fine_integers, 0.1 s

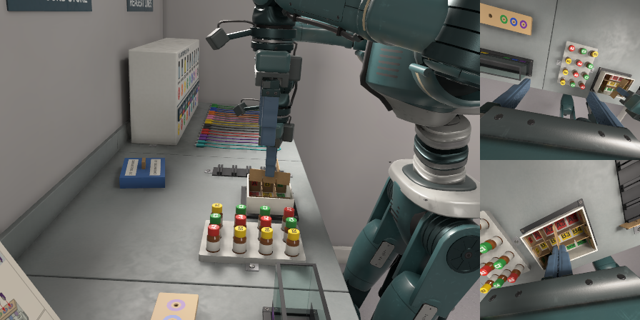R 344 4 84, 0 0 -100, -20 -98 0, 0. L 376 272 255, 0 0 -100, 0 -100 0, 110. Base. Camera 414 942 426, 0 -95 -32, -100 -2 5
34420,360,8378,-31241,3230,39,47,37572,27216,25490,31412,21,2,11000,0,0,0

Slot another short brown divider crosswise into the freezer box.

34326,394,7778,-31239,3246,37,45,37570,27216,25487,31412,23,1,11000,5,1,0
